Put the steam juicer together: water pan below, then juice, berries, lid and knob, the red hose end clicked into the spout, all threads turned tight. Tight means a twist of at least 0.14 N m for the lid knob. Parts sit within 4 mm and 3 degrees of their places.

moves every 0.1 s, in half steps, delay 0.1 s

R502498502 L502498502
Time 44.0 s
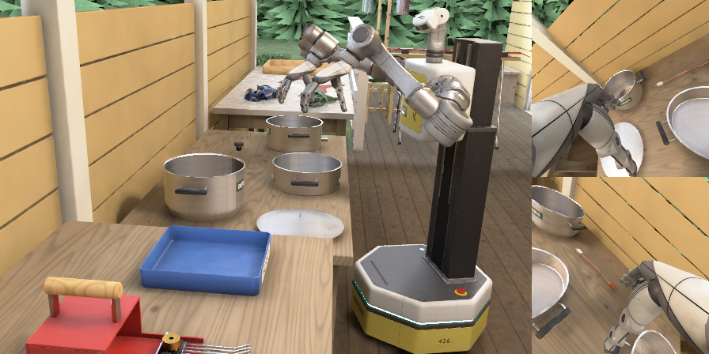C519 R531603781500600500401500486104t509490633i525612635m507613635r489613631e553562872 L546588672500600500599500514103t509510633i525388635m507387635r489387631e629588631

R502494502 L502494502
R502486502e500490500 L502484502e496490502
R502474502e500478500 L502472502e496476502
R502462504e500468500 L502460502e496466502
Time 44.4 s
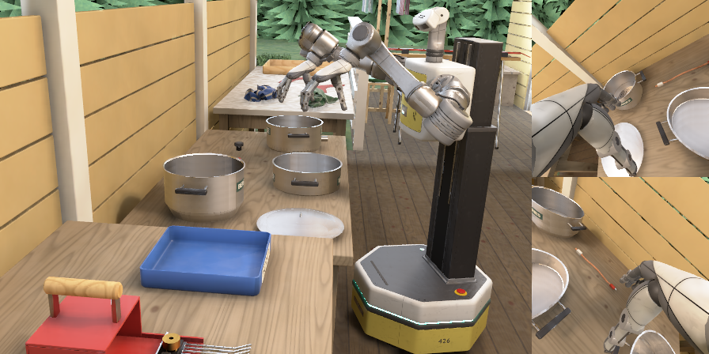C519 R531600781500600500401500486104t509490633i525612635m507613635r489613631e553560872 L546585672500600500599500514103t509510633i525388635m507387635r489387631e629586631

R502452504e500462500 L504452504e492460502
R502454502e500462498 L502454504e494460502
R502462502e498466498 L502462502e496466502
R502460502e498464500 L502460502e496464502
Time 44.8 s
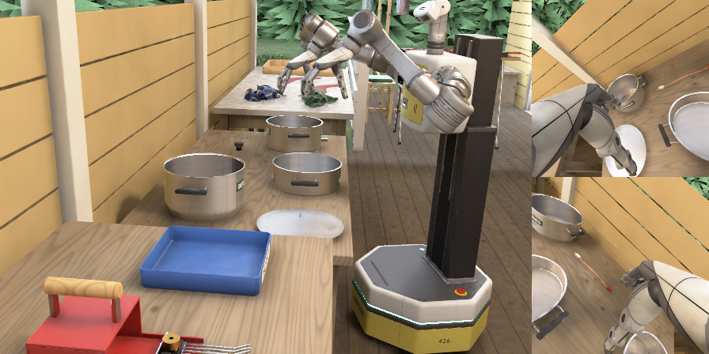C519 R531591782500600500401500486104t509490633i525612635m507613635r489613631e553552871 L546576672500600500599500514103t509510633i525388635m507387635r489387631e629577631

R502456502e498460500 L502456502e496460502
R502452502e500456500 L502450504e496456502
R502456502e500460500 L502454504e496460502
R502460502e500464500 L502460502e496464502
